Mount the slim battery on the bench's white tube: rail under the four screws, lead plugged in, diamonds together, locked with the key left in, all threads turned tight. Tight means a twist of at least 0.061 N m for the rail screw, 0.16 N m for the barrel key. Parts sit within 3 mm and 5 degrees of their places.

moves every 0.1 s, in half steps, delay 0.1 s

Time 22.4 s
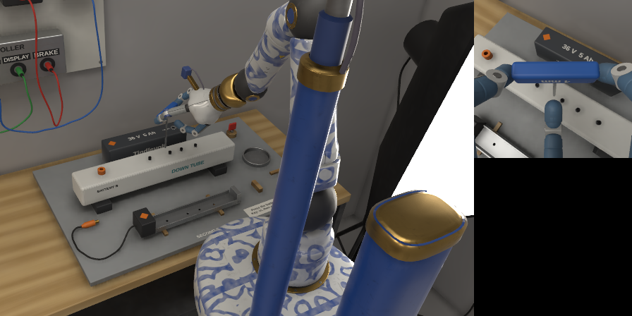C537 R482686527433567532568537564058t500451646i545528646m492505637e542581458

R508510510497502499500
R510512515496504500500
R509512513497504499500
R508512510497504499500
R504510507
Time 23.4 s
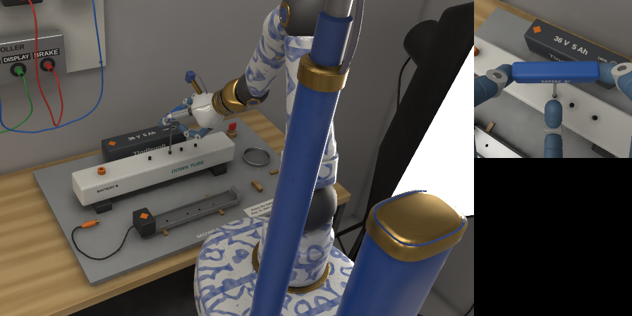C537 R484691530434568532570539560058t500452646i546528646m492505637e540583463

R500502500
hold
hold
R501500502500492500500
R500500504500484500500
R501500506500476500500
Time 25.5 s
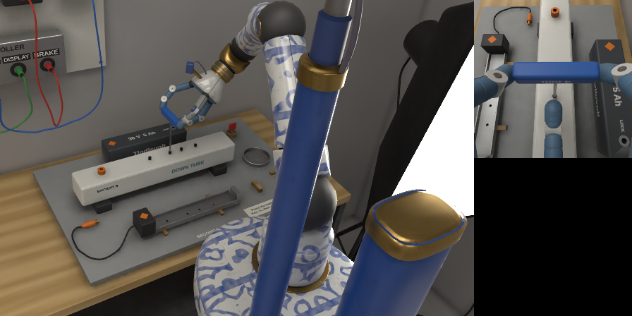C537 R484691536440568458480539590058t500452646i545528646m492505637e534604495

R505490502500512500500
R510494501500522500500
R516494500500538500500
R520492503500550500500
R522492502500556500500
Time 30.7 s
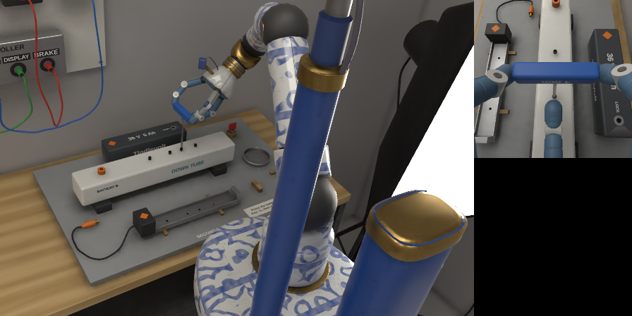C537 R491689541439568458481538590058t500452646i545528646m492505637e536605497

R520494503500538500500
R525494504500550500500
R527492503500556500500
R525492504500558500500
R523492504500558500500
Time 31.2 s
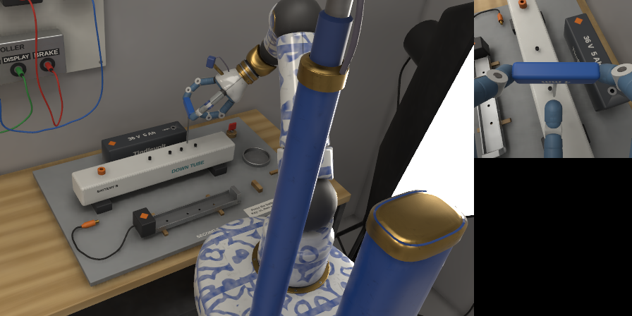C537 R497688543427568487520539590058t500452646i545528646m492505637e541594485

R521492505500558500500
R518492504500556500500
R517492502500554500500
R513494502502542499500
R508496502501528497500
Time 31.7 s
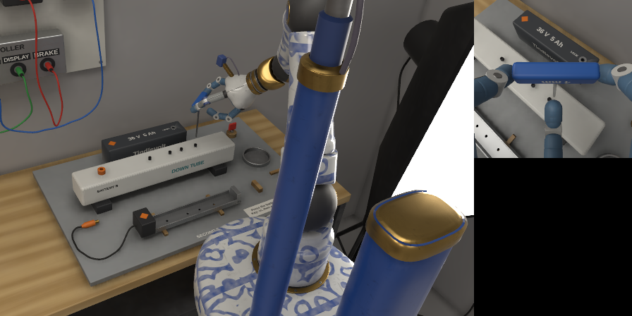C537 R502686545430567523560539570058t500452646i545528646m492505637e544586473

R503498501499514498500
hold
hold
R499502498
R496506493
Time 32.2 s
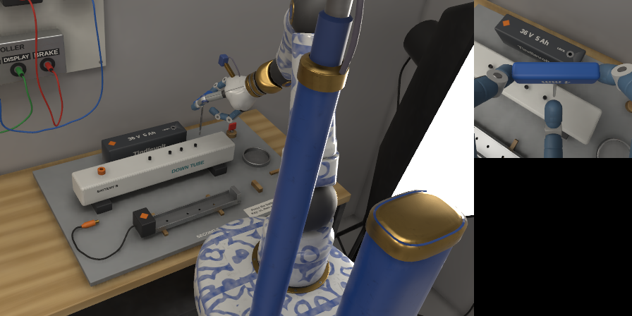C537 R503686545434568532569539561058t500452646i545528646m492505637e544584469

R493510488501498502500
R494512485
R495514487
R494514489502498499500
R496510493
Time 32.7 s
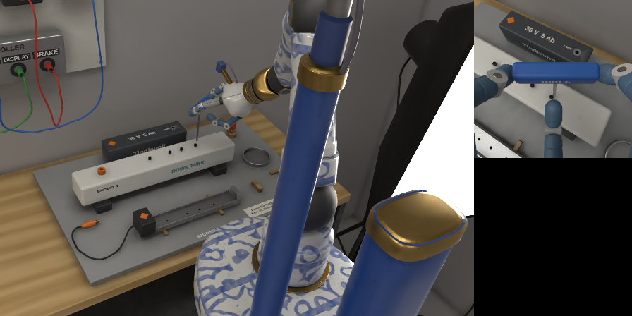C537 R501689542433567531568538562058t500452646i545528646m492505637e544585469

R498508496
R499508498
R498506501
R500504500
R500504500
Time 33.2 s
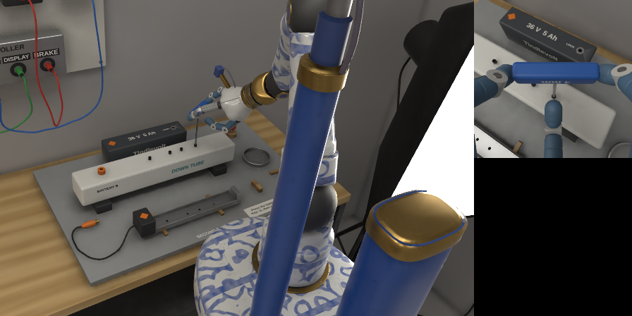C537 R500691541433567531568538563058t500452646i545528646m492505637e543585471

hold
hold
R502500504500492500500
R503500505500484500500
R502500508500478500500
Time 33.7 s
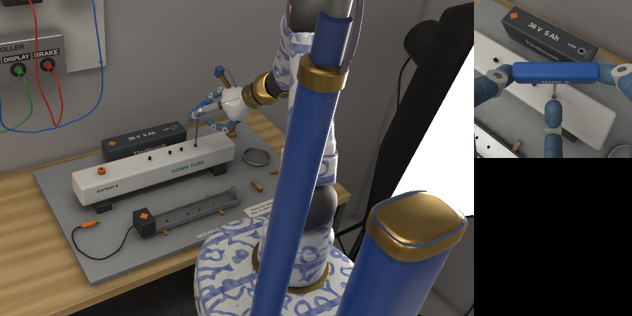C537 R501691542431567527564538567058t500452646i545528646m492505637e543586473

R502500508500472500500
R502500508500468500500
R502500508500468500500
R501500511500464500500
R500500512500456500500
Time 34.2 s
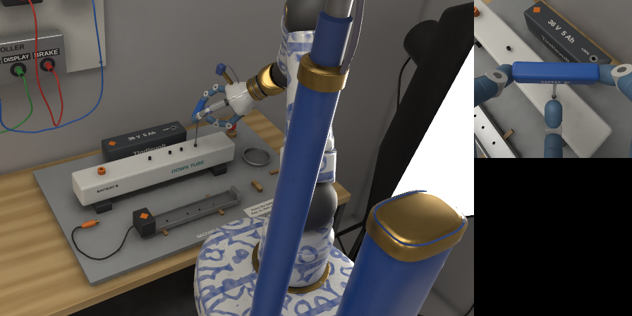C537 R501691543426567506542538582058t500452647i544529646m492505637e543591482

R499500514500450500500e487540555
R499500514500446500500
R496500514500444500500
R496500514498446501500
R493500513498448501500
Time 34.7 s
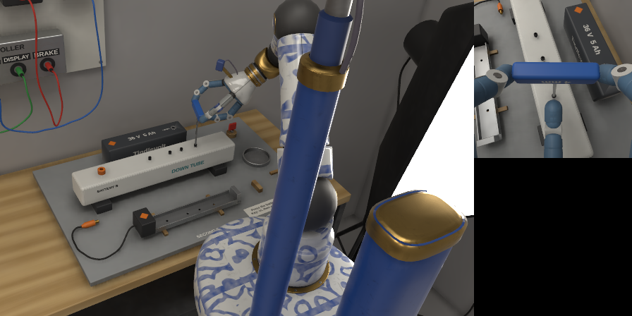C537 R501691545431567474502538592058t500452646i545529646m492505637e541601494

R494500510500454500500
R496496505500474500500
R498492501
R499490498
R500488500
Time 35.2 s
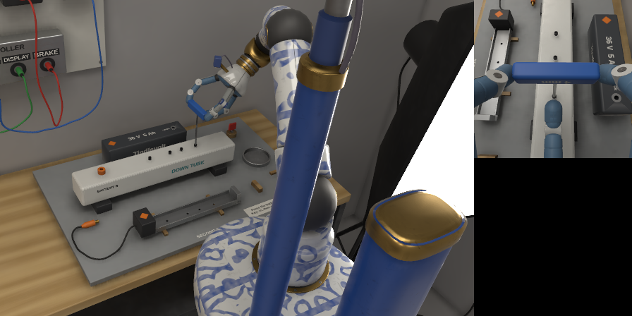C537 R500690546440567457478538590058t500452646i545529646m492505637e539610502

R500490500
R500488500
R500478500
R502468499
R506466499496504497500
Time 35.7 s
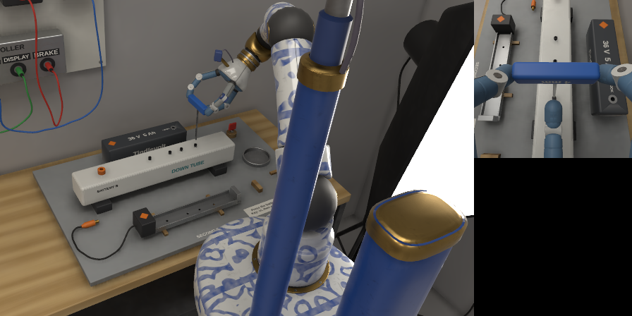C537 R500685546440567457478539590058t500452646i545529646m492505637e539608500

R511468499490512494500
R518480499482520487500
R524494498476528481500
R529504498472534479500
R532506496470536478500
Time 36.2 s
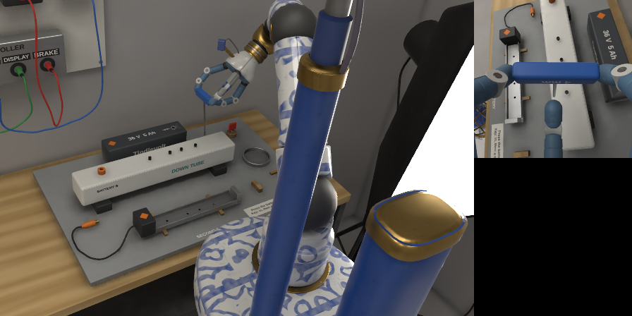C537 R506681546440568458504556583058t500452646i545529646m492505637e540606499

R534508495469536476500
R532510496470536475500
R532510496471536477500
R533510498470536478500
R533508498470536478500
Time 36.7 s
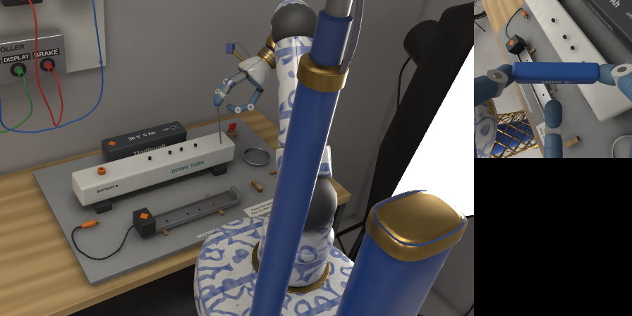C537 R514683545440568458540570559058t500452646i545529646m492505637e541605498

R532508496471536477500
R532508496470538475500
R532510496469538476500e493506504
R533510498470536478500
R533508498471536477500
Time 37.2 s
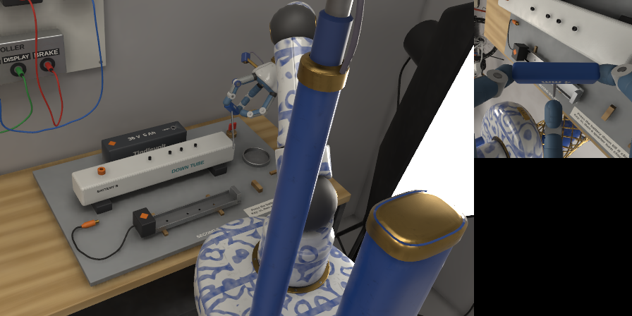C537 R523686544441570459570570518058t500452646i545529646m492505637e541606499

R532508496471538477500
R532510496470538478500
R532510496470538478500
R532508496472538479500
R532508496472538479500
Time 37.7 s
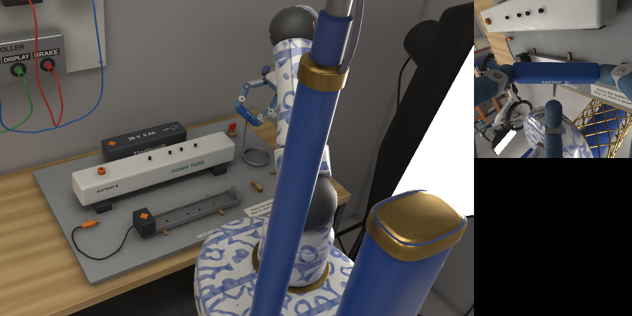C537 R533689544441571461581549467058t500452646i545529646m492505637e541608501

R533508498470536478500
R533510498470538478500
R532510496471538480500
R532508496471538480500
R533508498471538477500
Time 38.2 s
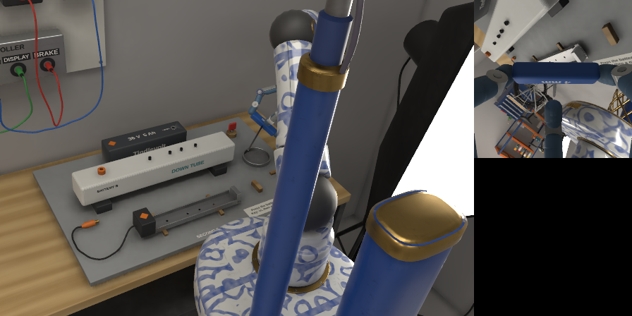C537 R542692543441572462568518429058t500452646i545529646m492505637e542611504

R532510496471538477500
R532510496471538480500
R533508498471538480500e498520513
R533510498471538480500
R528514496473536481500
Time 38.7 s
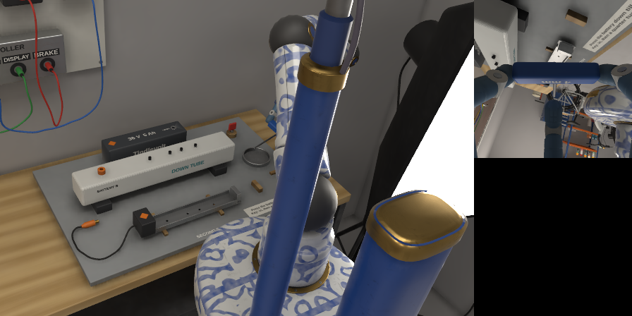C537 R551694542442573463538484409058t500452646i545529646m492505637e542616507

R528522496477534483500
R520540498482524487500
R511558499489514492500
R504574500495506496500
R502582499
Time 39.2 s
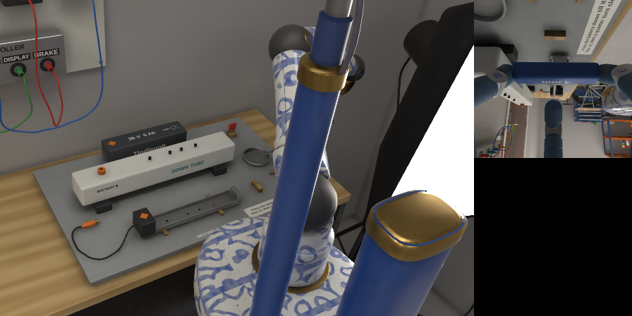C537 R556705542442573464517467407058t500452646i545529646m492505637e543621510

R500582500
R500572500
R500542500
R500514500
hold
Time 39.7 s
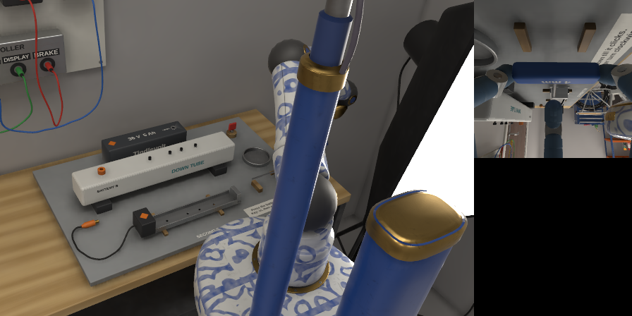C537 R556723542443573464517467407058t500452646i545529646m492505637e545632516

hold
hold
hold
R502512499
R502526499
R500526500e498522508
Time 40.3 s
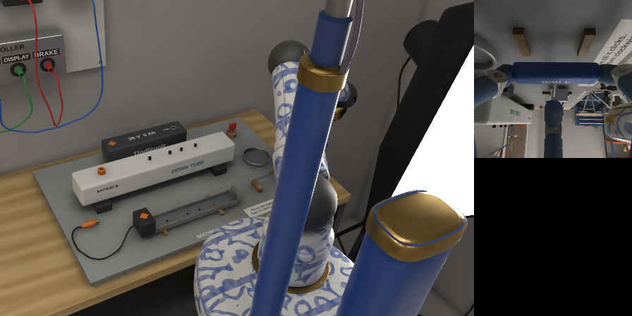C537 R556725541443573464517467407058t500452646i545529646m492505637e545633516

R500518500
R500510500
R500504500
R500502500
hold
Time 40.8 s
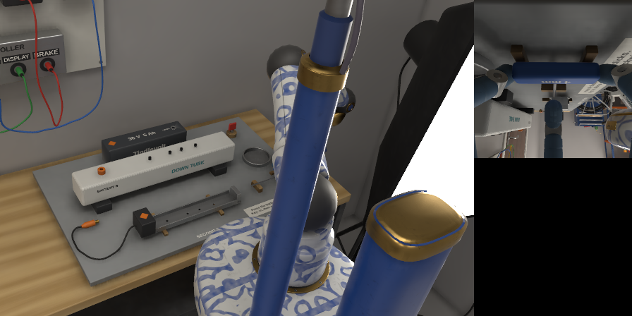C537 R556728542443573464517467407058t500452646i545529646m492505637e544636517

hold
hold
Rt499517497i480483496
Rt500499500i500500501
Ri501500500m499501500
Rt500498500i503499500m498501500
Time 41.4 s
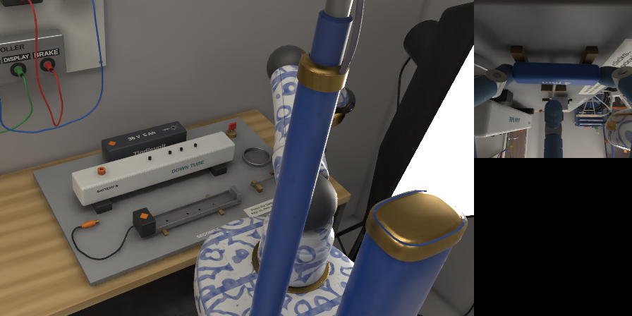C537 R556728542443574464517467407060t500450647i544531647m492505637e544636517

Rt500499500i502499500m497501501
Rt500498500i502500500m497502501
Rt500492500i508502500m484509506
Rt500487500i513504500m471516508
Rt500488500i512504500m465520507
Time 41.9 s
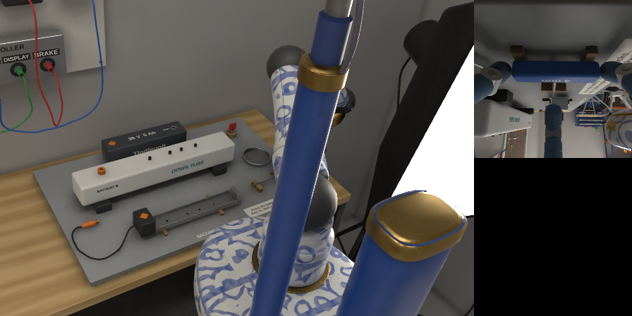C537 R556728542443574464517467407083t500441647i554533647m477514643e544636517

Rt500495500i506502500m471516504
Rt500501500i500499500m482510501
Ri497498500
Rt500502500i496498500
Ri496498500m498501500
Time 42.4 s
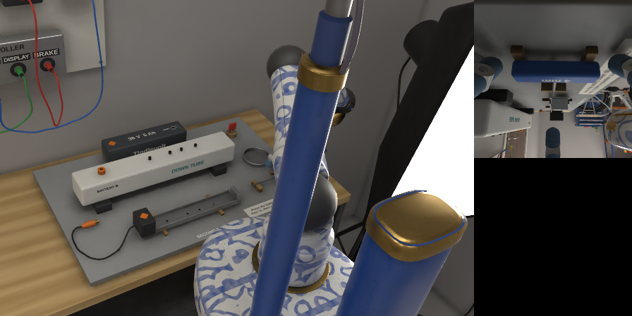C537 R556728542443574464517467407109t500438647i556532647m447530647e544636517

Ri497498500
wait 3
R500498500
R503494501i499500500
R506486503
R514476508
R517466511
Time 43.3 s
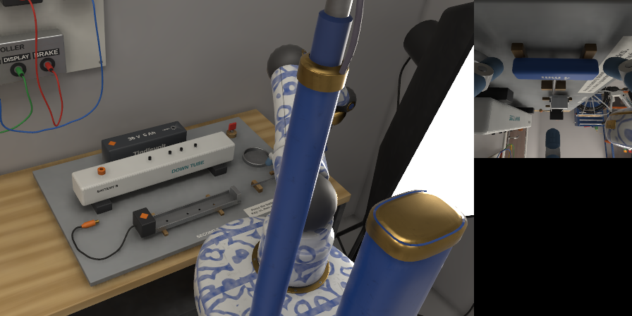C537 R557726542443574464517467407108t500438647i554531647m446531647e546635517

R518460513
R517464511
R514474508
R507486505
R503494501
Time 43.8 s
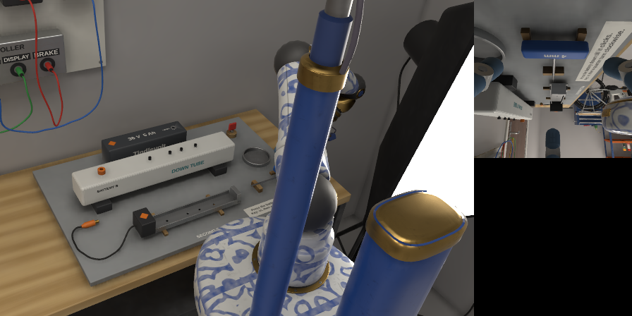C537 R561718545443574464517467407108t500438647i554531647m446531647e548632516

hold
hold
R493500495504496500500t500503500i498498500m502499500
R483498489511492499500t500508500i493495500m507496500
R469498476519484494500t500511500i490494500m510495500
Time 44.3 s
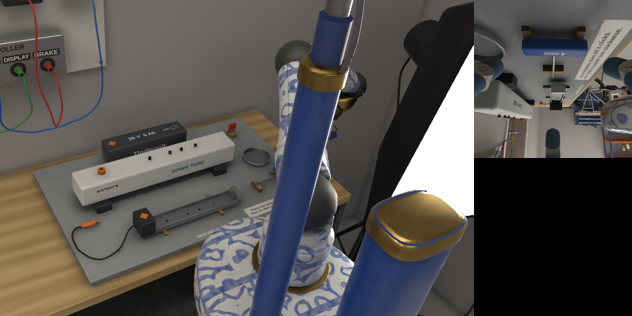C537 R560717544444575464519469407105t500440647i553530647m447530647e546630515

R457498467526476490500t500509500i489494500m510494500
R444500460533468489500t500506500i489494500m510494500
R438500454536462487500t500504500i496498500m504498500e418432438
R436500451534460483500t500505500i496498500m504498500
R436500451532460483500m503498500
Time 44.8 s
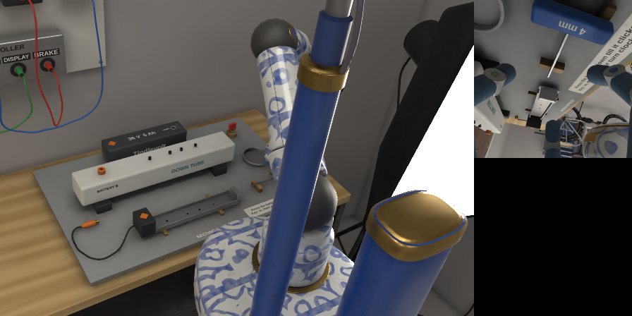C537 R547718534460588475542494410078t500452647i540523647m460523647e526612500

R437502452529458482500t500505500
R437502452528458480500t500507499i491495498m509495498
R437502452525456479500t500502500i499499500m501500500
R438502454522456478500
R443502459521460479500
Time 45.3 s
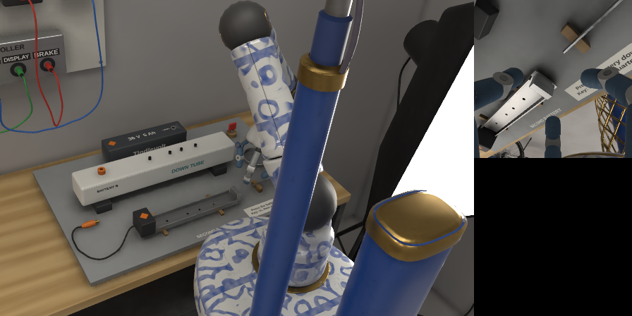C537 R530719521485598490575505434065t500458646i535520646m465520646e513598476

R447502463517466481500
R462502473510474485500
R478500485507484492500
R492500493
hold
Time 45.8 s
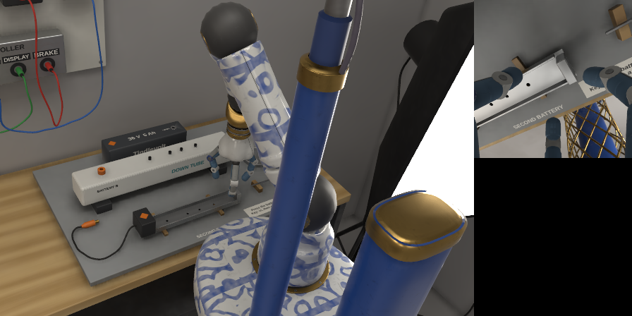C537 R520720514499600500589501455069t500457647i537521647m463521647e508595463

R500500500
hold
R500502500
R498512501499500498500
R497522499
R497532499
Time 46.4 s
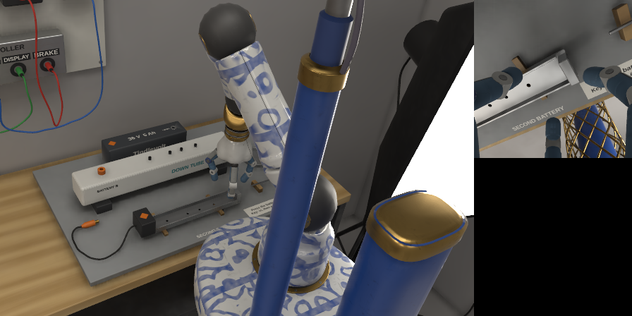C537 R520721514500600499589500455069t500457647i537521647m463521647e507595464

R499536498500498500500
R499532498
R499526498
R496518497
R495510498
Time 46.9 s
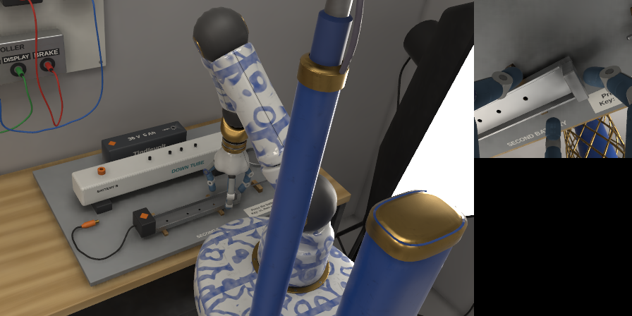C537 R519730513500600499590500456069t500457647i537521647m463521647e505600470

R494504497
R495502496
R493500495e491504491
R493500495
R494500497
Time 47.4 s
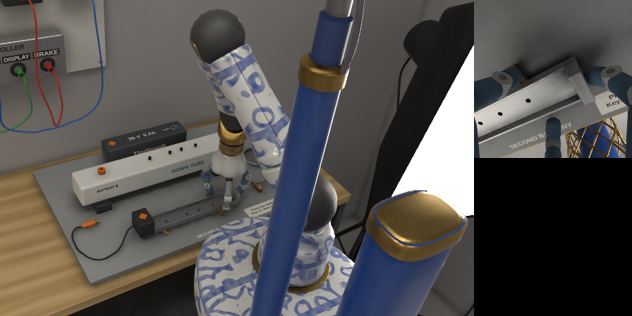C537 R518731512500600499590500456070t500457647i538522647m463521647e503601469

R496498497i499500500
R500496500
R503492501
R504482503
R504472503
